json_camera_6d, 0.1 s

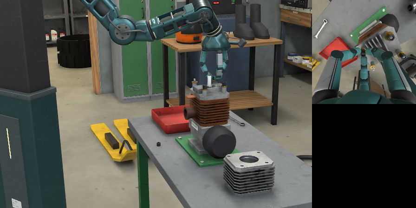R 208 -98 1655, 2 95 30, -76 21 -62, 15, tips 0 -18 152, 12 7 152, -14 8 152. Base. Camera 664, -3 -95 -30
{"arm": {"position": [0.208, -0.098, 1.655], "rotation": [0.652, 0.213, -0.728, -0.758, 0.210, -0.617], "gripper": 0.015, "thumb": [0.000, -0.018, 0.152], "index": [0.012, 0.007, 0.152], "middle": [-0.014, 0.008, 0.152]}, "base": [0.000, 0.000, 0.000]}

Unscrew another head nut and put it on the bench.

{"arm": {"position": [0.210, -0.099, 1.656], "rotation": [0.417, 0.257, -0.872, -0.908, 0.148, -0.391], "gripper": 0.015, "thumb": [0.000, -0.018, 0.152], "index": [0.013, 0.008, 0.153], "middle": [-0.011, 0.006, 0.152]}, "base": [0.000, 0.000, 0.000]}
